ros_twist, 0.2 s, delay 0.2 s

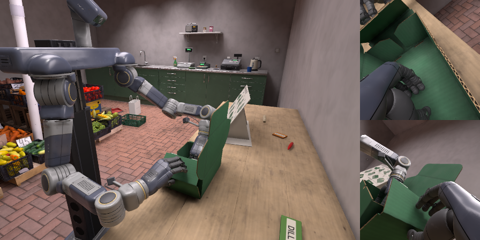R 484 -163 99, 41 74 -53, 27 46 85, 42, tips 15 19 124, 21 74 125, 4 78 125, -13 74 122, -27 76 110. L 513 23 19, -3 6 -100, 10 99 6, 31, tips 14 -25 124, 21 -71 125, 5 -70 125, -12 -70 121, -27 -72 109. Base. Camera 672 -701 503, -29 89 -34, 95 31 1

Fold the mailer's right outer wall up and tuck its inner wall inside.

right_twist: {linear: {x: 0.009, y: 0.074, z: -0.022}, angular: {x: -0.41, y: 0.19, z: 0.41}}
right_gripper: {position: 0.033}
right_thumb: {thumb_x: -0.002, thumb_y: -0.007, thumb_z: 0.004}
right_index: {index_x: 0.000, index_y: 0.000, index_z: 0.000}
right_middle: {middle_x: 0.000, middle_y: -0.007, middle_z: 0.000}
right_ring: {ring_x: 0.000, ring_y: -0.007, ring_z: 0.000}
right_little: {little_x: 0.000, little_y: -0.007, little_z: 0.000}
left_twist: {linear: {x: 0.000, y: 0.000, z: 0.000}, angular: {x: 0.00, y: 0.00, z: 0.00}}
left_gripper: {position: 0.039}
left_thumb: {thumb_x: 0.000, thumb_y: 0.000, thumb_z: 0.000}
left_index: {index_x: 0.000, index_y: 0.000, index_z: 0.000}
left_middle: {middle_x: 0.000, middle_y: 0.000, middle_z: 0.000}
left_ring: {ring_x: 0.000, ring_y: 0.000, ring_z: 0.000}
left_little: {little_x: 0.000, little_y: 0.000, little_z: 0.000}
cmd_vel: {linear: {x: 0.000, y: 0.000}, angular: {z: 0.00}}
